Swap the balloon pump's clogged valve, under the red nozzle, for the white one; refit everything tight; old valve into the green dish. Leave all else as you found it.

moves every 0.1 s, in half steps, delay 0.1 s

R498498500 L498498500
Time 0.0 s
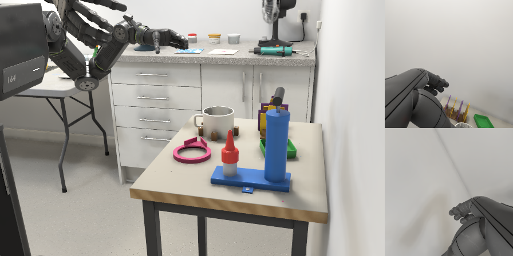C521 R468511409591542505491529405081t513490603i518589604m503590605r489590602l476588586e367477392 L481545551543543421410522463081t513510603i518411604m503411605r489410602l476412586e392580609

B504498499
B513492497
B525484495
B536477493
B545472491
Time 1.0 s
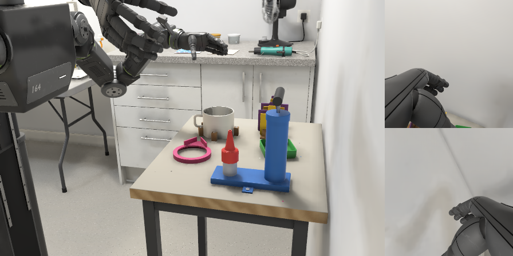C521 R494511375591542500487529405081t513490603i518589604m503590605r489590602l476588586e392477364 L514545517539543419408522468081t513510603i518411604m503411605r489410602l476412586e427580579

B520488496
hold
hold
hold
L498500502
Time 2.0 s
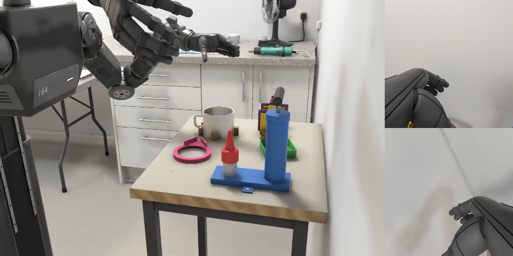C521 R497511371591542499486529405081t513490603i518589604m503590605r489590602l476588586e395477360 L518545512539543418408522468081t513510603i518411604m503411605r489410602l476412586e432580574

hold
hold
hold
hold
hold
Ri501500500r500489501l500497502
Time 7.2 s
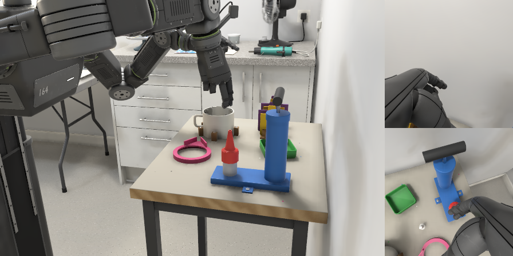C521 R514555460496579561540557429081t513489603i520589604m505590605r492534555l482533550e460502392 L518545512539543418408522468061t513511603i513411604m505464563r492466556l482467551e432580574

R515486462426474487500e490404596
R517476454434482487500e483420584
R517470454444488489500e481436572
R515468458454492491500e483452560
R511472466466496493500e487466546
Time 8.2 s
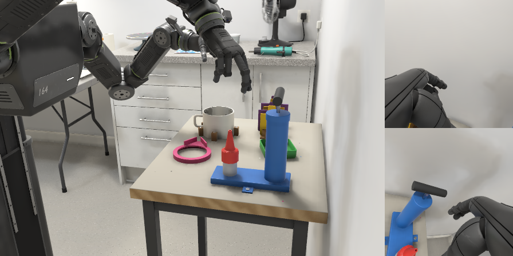C521 R520549446500600500558500419081t513489603i520589604m505590605r492534555l482533550e455482413 L518545512539543418408522468061t513511603i513411604m505464563r492466556l482467551e432580574

hold
R496498498
R494498496
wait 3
R496500500i500499500
R496512500500504500500t500506501i500491501m500494500
R496528498500508500500t500511501i500486501m500488500
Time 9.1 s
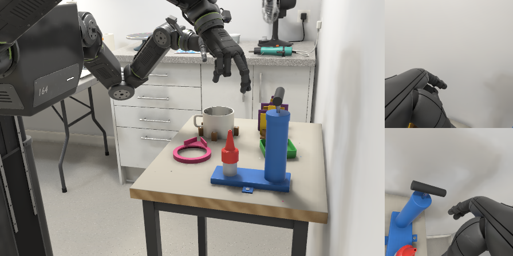C521 R520549446500600500558500419081t513489603i520589604m505590605r492534555l482533550e455481412 L518545512539543418408522468061t513511603i513411604m505464563r492466556l482467551e432580574

R498558498500518500500t500511501i500493501m500488500
R498584498500526500500t500505500i500495500m500495500
R498608498500534500500t500505500i500497500m500495500
R498616498500538500500t500505500i500498500m500498500l501500499e537568541
R496608498500536500500t500518500i500492500m500491499r500500498l501500498e531564544
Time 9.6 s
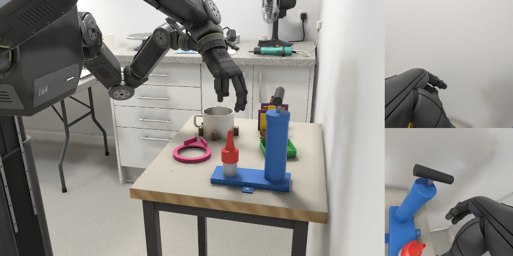C521 R519565446500600500544500410061t513502604i520575606m505576605r492534555l482533550e461492418 L518545512539543418408522468061t513511603i513411604m505464563r492466556l482467551e432580574

R496590498500534498500t500504500i500499500m500498500r500501500l500499500e525558544
R494574500500534498500t500497500i500501500m500501500r500500501e519550544
R496564498500534498500r500500501l500500501e517550542
R496560498500536500500e513548544
R498556498500534500500e511548544
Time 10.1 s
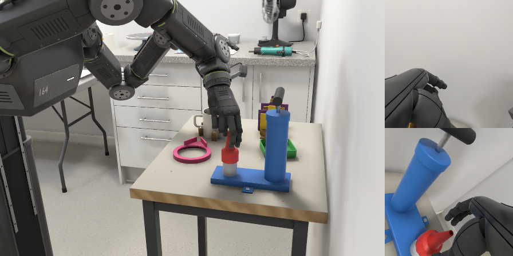C521 R519584446500600500518500402057t513505605i520574606m505575605r492534556l482533550e465503427 L518545512539543418408522468061t513511603i513411604m505464563r492466556l482467551e432580574

R498544498500528500500e507540536
R498530500500520498500e504530526
hold
hold
R496500498500502500500
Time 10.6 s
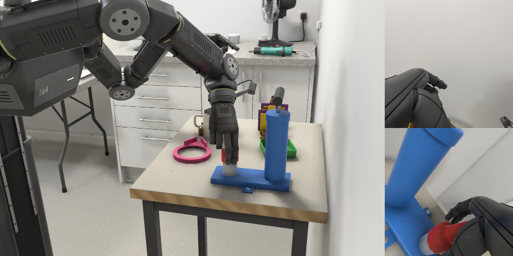C521 R519591446500600500502500400058t513504605i520575606m505575605r492534556l482533550e466508432 L518545512539543418408522468061t513511603i513411604m505464563r492466556l482467551e432580574

hold
hold
hold
R498498498500498500500t500504500i500497500m500495500
hold
Rt500504500i500497500m500495500
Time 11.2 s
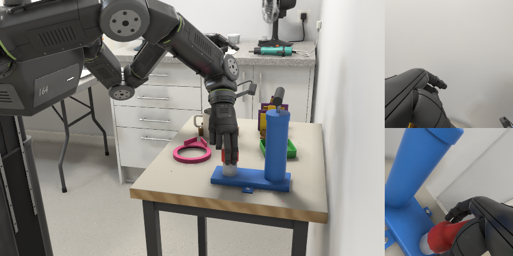C521 R519592446500600500501500400053t513507605i520573606m505572605r492534556l482533550e466508432 L518545512539543418408522468061t513511603i513411604m505464563r492466556l482467551e432580574

R500498498500498500500t500504500i500497500m500495500
R500498498500496500500i500496500m500495500
Rt500504500i500496500m500495500
Rt500504500i500496500m500495500
R496498498500498498500t500504500i500495500m500495500
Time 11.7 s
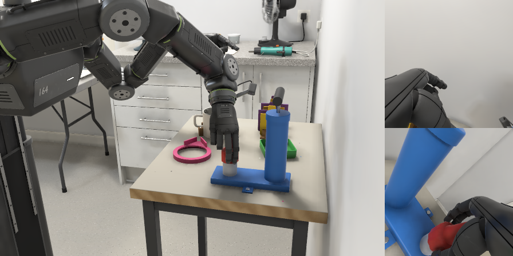C521 R520592446500600500503500400041t513512605i520567606m505564605r492534556l482533550e466508432 L518545512539543418408522468061t513511603i513411604m505464563r492466556l482467551e432580574

R496498498500496498500t500504500i500495500m500495500e502502494
R498500498500490500500t500499500i500494500m500495500e502504488
R498500496500456502500i500494500m500499500e503496456
R498500496500416502500i500494500e505492416
R498500498500384500500t499502500i500498500m500499500e502498380
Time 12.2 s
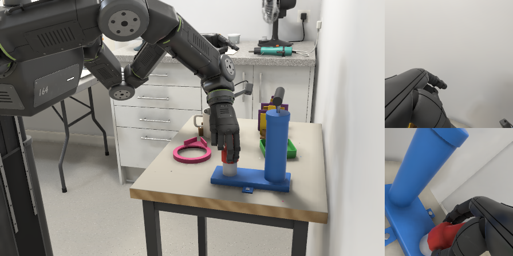C521 R520592445499600499525500403037t514511605i520560606m505560605r492534556l482533550e467507425 L518545512539543418408522468061t513511603i513411604m505464563r492466556l482467551e432580574

R500498502502372498500t500517497i499494498m500493498r500500499l500500499e496504370
R500498502502370498500t502529492i499488496m500487495r500500497l500500498e488512370
R500498504502370500500t502536488i498483494m500485493e480534362
R498496502502370500500t498534489m500485494l501500498e472546362
R500496502502368500500t494534488i498481494m500484494r500500498l501501498
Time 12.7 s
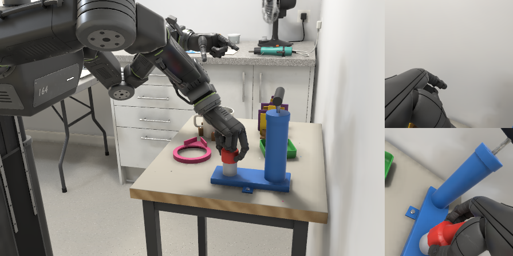C521 R520592446499600499590501455031t520515604i519559605m505558604r492534553l482533548e466509403 L518545512539543418408522468061t513511603i513411604m505464563r492466556l482467551e432580574

R498496502502368498500r500500498
R496498502502372500500i499482495r500500498l500500498
R496498498502386500500
R498498496502400500500m499482493r500500498l500500498
R500498496504414498500t501528492i498486496m499485494e492524476
